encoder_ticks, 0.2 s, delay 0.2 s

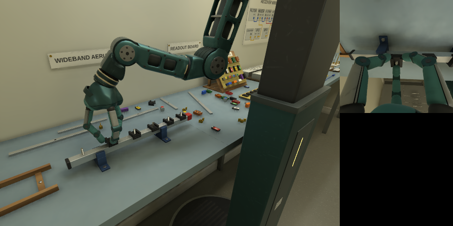R joints -74 9 99 -2 -70 -163, 172 406 70, -15 4 -99, -48 -87 4, 27, tips 0 -23 152, 20 12 152, -16 10 150. Torso joints 799. Base. Camera -291 555 368, 71 -56 -44, -62 -78 0
1202,2151,3175,2030,1257,191,27,0,-23,152,20,12,152,-16,10,150,799,0,0,2048

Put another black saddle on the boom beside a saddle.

1202,2151,3163,2028,1266,191,31,0,-25,152,21,12,152,-19,11,151,798,0,0,2048
